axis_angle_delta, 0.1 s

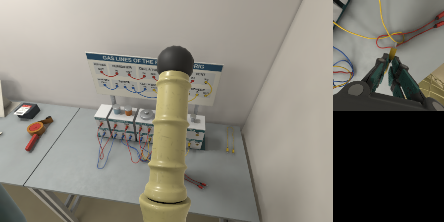R 535 -423 961, 0 -3 -100, -100 3 0, 12. Camera -8 -194 1945, 69 -25 -68, -32 -95 3

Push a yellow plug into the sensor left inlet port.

position: 0.6 -3.9 0.3; rotation: -0.01 0.00 1.00 17.1; gripper: 0.0
